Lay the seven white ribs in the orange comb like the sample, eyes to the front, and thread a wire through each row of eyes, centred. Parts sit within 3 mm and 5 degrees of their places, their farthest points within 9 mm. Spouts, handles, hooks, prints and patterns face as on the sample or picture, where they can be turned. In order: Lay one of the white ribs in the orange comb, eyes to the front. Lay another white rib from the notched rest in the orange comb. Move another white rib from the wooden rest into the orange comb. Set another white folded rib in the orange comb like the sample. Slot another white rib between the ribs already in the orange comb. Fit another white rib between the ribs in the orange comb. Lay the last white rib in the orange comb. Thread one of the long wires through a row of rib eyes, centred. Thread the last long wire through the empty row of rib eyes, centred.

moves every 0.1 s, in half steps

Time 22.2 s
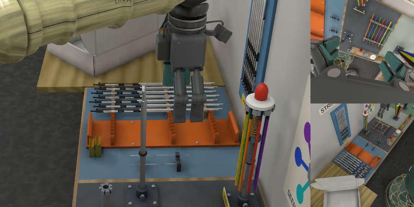C533 R512623443500600500511500401112e423563363

R499500502500500500460
R499498507500500500460
R499496520500500500460
R501490543500502500460
R499484567500504500460
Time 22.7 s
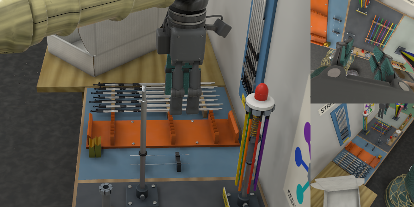C533 R512622449499600500510500401045e424561366

R499480588498504499460e526468556
R497480600498504499480e531468565
R499492604500504500500e532470571
R496504604503504500500e530474570
R492522600e531480565
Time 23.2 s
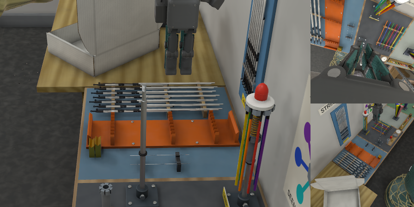C533 R511619473500600499507499400012e432552384

R489538598e534486562
R488554592500500500500e536494559
R488560586e536500559
R486564582e535502558
R486564582e535502561
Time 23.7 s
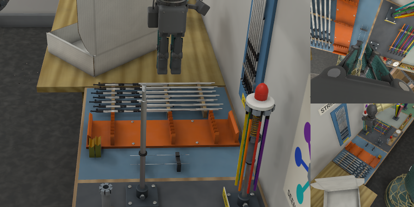C533 R508635499500600499507499400012e441550401

R487564583e537504562
R487566583e537508568
R487566583e536510569
R486564582e535512571
R486562582e533514572
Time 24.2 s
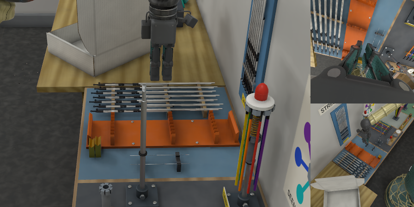C533 R504652522500600499506499400012e451552420

R486564585e532516577
R487564583e531518578
R487564581e529522577
R487560578e526524574
R488556573e523524572
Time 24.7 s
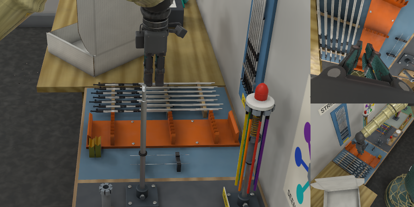C533 R501669544500600499507499400012e459558442

R492542556e516518553
R494528535
R497514516
hold
R499500502
hold
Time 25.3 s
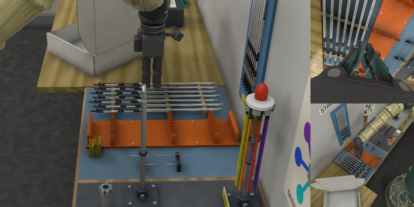C533 R499674550500600500506500400012e462561451

hold
R500504500
R502512501
R503528503
R504544501500502500500
R504554501e518526513
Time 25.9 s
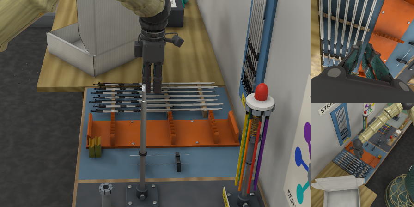C533 R500680551500600500506500400012e463563453

R505554504500502500500e521528512
R504546501
R503530503
R500514503
hold
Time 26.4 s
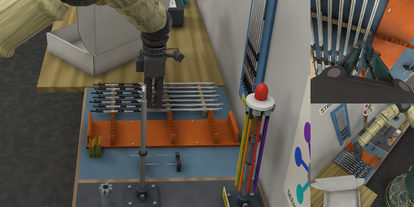C533 R501690551500600500505500400012e467568456

R500500500
hold
R500500500
R500510500
R500524500502500501500
R500528500
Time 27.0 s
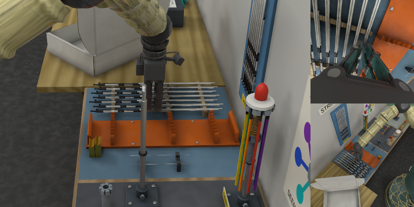C533 R501694551499600500505500400012e467569457

R501520498
R500512500
R500506500
R500504500
R500500500501500498488
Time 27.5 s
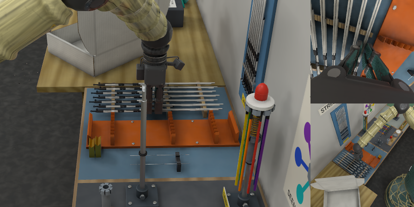C533 R501696551499600500505500400012e468570458

hold
hold
hold
hold
R498494499
R498484499e498496493
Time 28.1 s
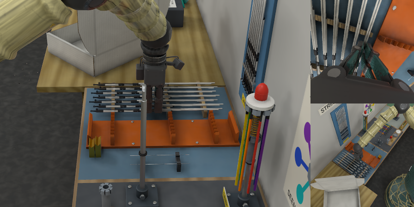C533 R501696551500600501505501400007e468570457

R500466494e493490484
R502450486e488480474
R504454461e488476456
R508476431e490482437
R511494410e491488424
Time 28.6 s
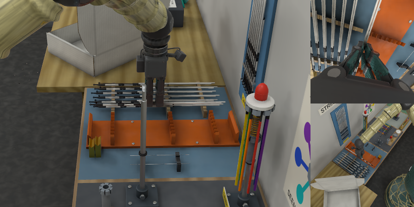C533 R502686543500600501505501400007e465565447

R511500402499502502500e492492420
R511500410e491494427
R509502421e490496437
R506502440e490496453
R504500461e493498468
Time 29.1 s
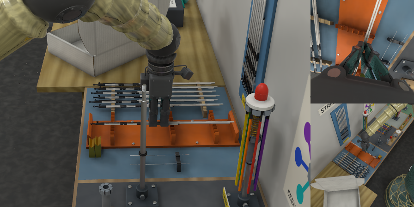C533 R505687521499600501504501400007e463563429

R502500478
hold
hold
hold
hold
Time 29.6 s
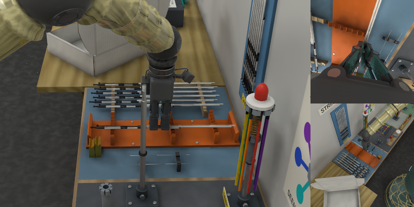C533 R505687518499600500504500400007e462563427

R500502500
R502516501
R502528501500498500500
R502528501
R500518500
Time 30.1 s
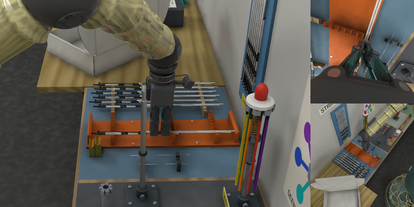C533 R505692518499600500505500400007e464565428

R500510500
R500506500500500500510
R500504500500500500506
hold
hold
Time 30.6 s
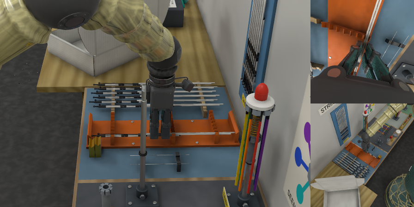C533 R505693518499600500505500400013e464566429

R499496502
R499488502
R500480506e497494497
R498474527500502500500e498494514
R496476554e502496538
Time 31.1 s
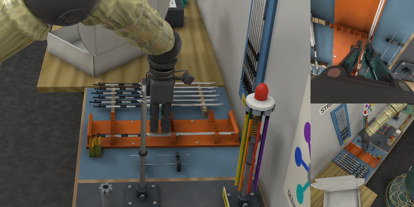C533 R505689522499600501504501400013e464564430

R494486581e508502565
R493498596e512508578
R493502601e512512586
R493504599e510516584
R494502591e508516575
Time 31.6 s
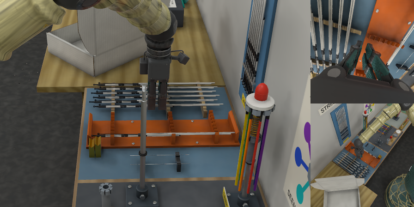C533 R503688547499600500504500400013e466567450

R495506577e507516563
R496510551e505514544
R496512530e504512527
R498508512e502506510
Re502502501
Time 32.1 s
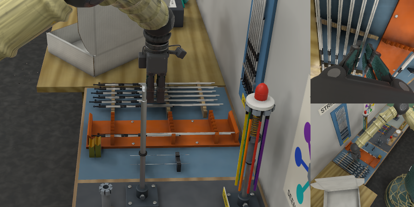C533 R503690557499600500504500400013e467570461

R500500500
hold
R500502500
R500514500
R500526500
R500526500
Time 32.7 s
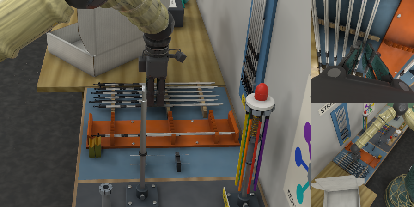C533 R503694557499600500504500400013e468571462

R499518502
R500510500
R500506500
hold
hold
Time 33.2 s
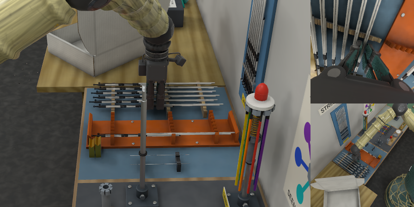C533 R503696557499600500504500400013e469572463

R500498500500500500487
hold
hold
hold
R500496500
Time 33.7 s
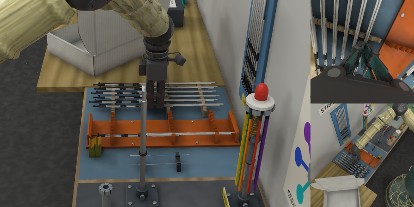C533 R503696557499600500504500400007e469572463

R500486500e498496493
R498468496e494488485
R499452489e488476477
R501454467e487474460
R504472436e491478440
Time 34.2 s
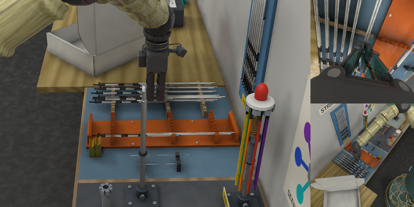C533 R503687552500600500504500400007e467568457

R508490413500500500500e492482425
R505500407e493486424
R504502412e492490428
R505502423e492492438
R505502439e493496452
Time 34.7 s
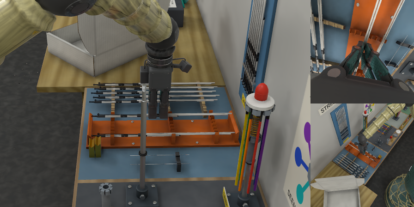C533 R504687530500600501505501400007e464564438

R504500461e494498469
R501498480e497498485
Re498498496
hold
hold
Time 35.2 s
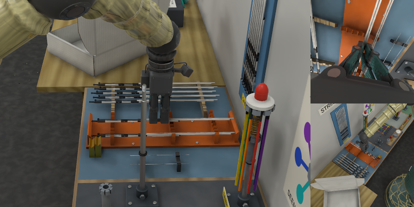C533 R505687526500600500504500400007e464564433

R500516500
R500530500500498500500
R500530500
R500518500
R500510500
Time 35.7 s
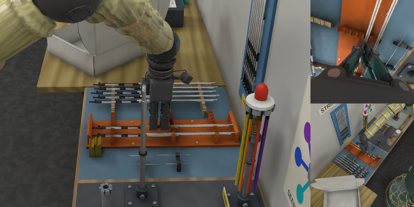C533 R505692525499600500505500400007e465566435

R500506500500500500510
R500504500500500500506
hold
hold
R499498502
R499490502e498498496
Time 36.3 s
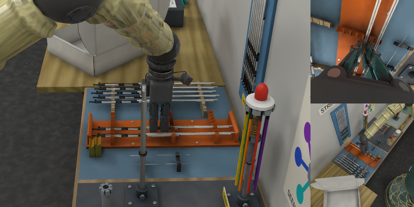C533 R505693526499600501505501400013e465566435

R499480504e497496497
R497474526500502500500e496492515
R492476553e499494538
R487486578e504500561
R484498591e507508576
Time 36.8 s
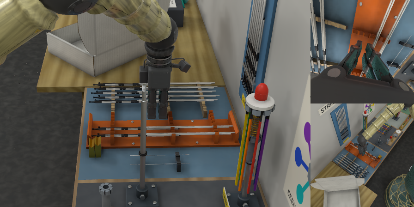C533 R503688536499600500504500400013e465565442

R484502596e507512582
R484502596e504514579
R486502588e504514574
R488506573e504516561
R492510550e504514542
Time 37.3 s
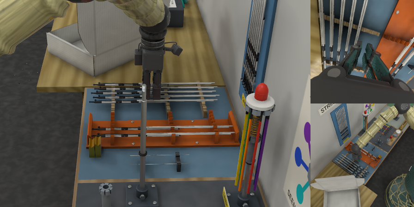C533 R499689559499600500504500400013e466568462

R497514529e504512527
R498508512e501506511
R500502503e500502503
Re501500498
hold
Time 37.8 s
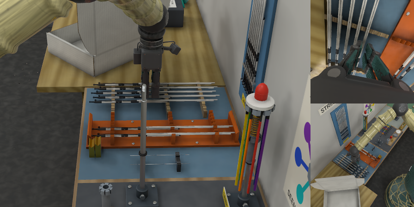C533 R499690563499600500504500400013e467570466

R500502500
R500514500
R500526500
R500526500
R500518500
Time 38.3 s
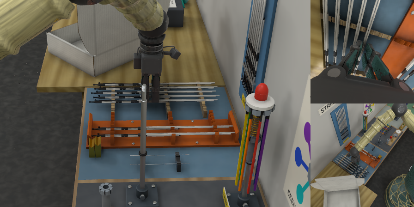C533 R499695563499600500504500400013e468572467

R500510500
hold
R500502500
R500500500500500500487
hold
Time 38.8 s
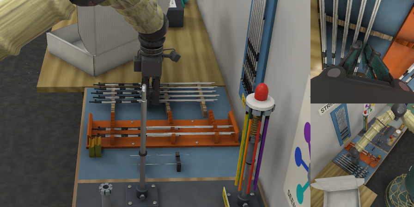C533 R499696563499600500504500400010e468572468

hold
hold
R500498500
R500486500e498496493
R500472497e495490488
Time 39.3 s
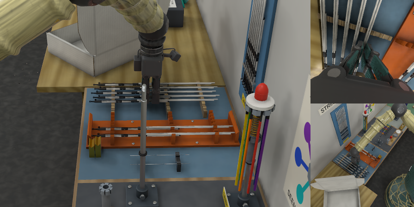C533 R499695563499600500504500400007e468572467

R501454480e490478471
R505450457e489470451
R512466427e494476430
R519490403e497484417
R518502398e497490417
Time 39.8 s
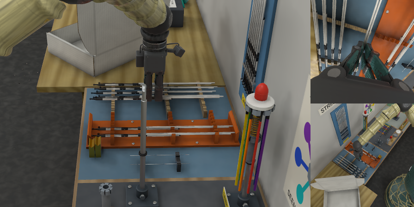C533 R502686549500600501504501400007e466566452

R516502406e496492424
R510500432e495494446
R508502460e497498469
R504502483e499500489
R501500496498500499500e500500497
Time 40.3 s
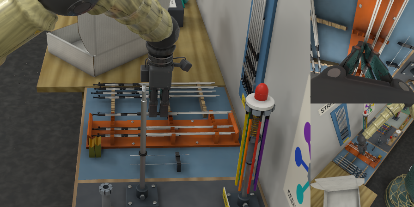C533 R504687533499600501505501400007e465565439

hold
hold
R502514501
R502528501500498500500
R502528501
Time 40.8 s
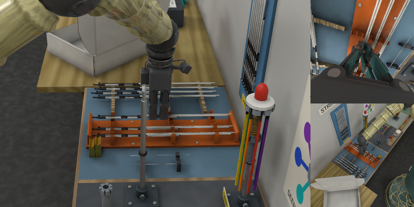C533 R505690533500600500505500400007e466566440

R500518500
R498510499
R499506502500500500510
R500504500500500500505
hold
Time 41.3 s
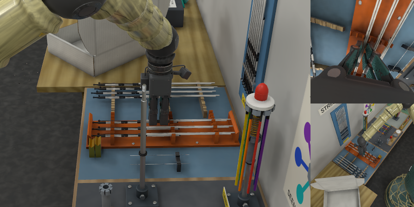C533 R505693533500600500505500400012e467567441

hold
R499496502
R499490502
R499480504
R498474524500502500500e498496512
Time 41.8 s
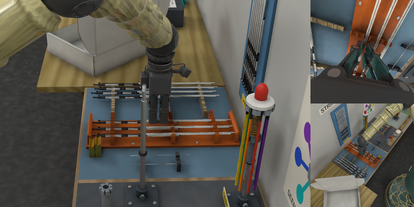C533 R504691533500600500505500400012e466566441

R496476549e501500533
R494488573e504506558
R491496592e505512575
R490502596e506516580
R491504594e504518579
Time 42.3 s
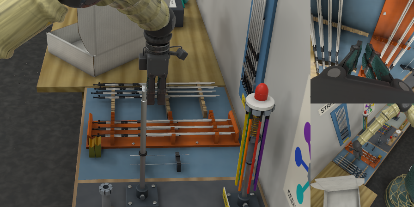C533 R503688553500600500504500400012e467568456

R492504587e503520571
R492506572
R494510547
R499512526
R499508510
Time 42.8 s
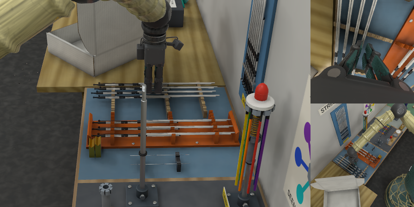C533 R501690569500600500504500400012e467572471

R500502503
hold
hold
R500514500
R500526500
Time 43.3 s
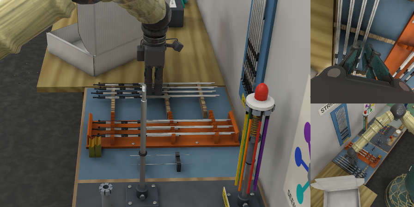C533 R501692570500600500504500400012e467573471

R500528500
R500518500
R498510499e506508500
R498506499e505508497
hold
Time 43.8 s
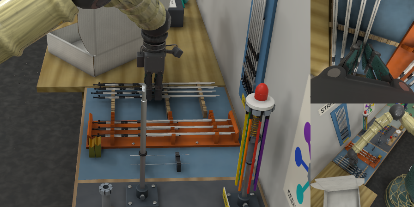C533 R501696569500600500504500400012e469575472

hold
R499498502500500500488
hold
hold
R500502500
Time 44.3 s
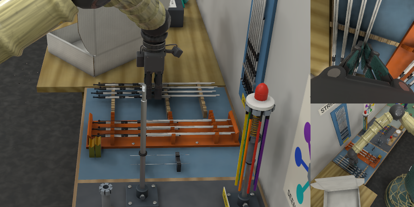C533 R501696570500600500504500400007e469575472

R500500500
R500488500
R500474497
R501456483
R504448461
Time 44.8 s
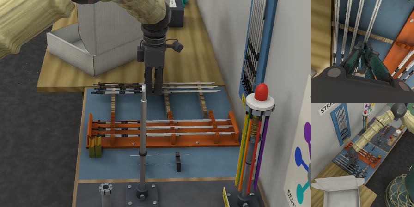C533 R501691568500600500504500400007e467572470

R507462430e495472431
R509488406e500480416
R510502401e499486418
R508502410e496488426
R504502436e497492448
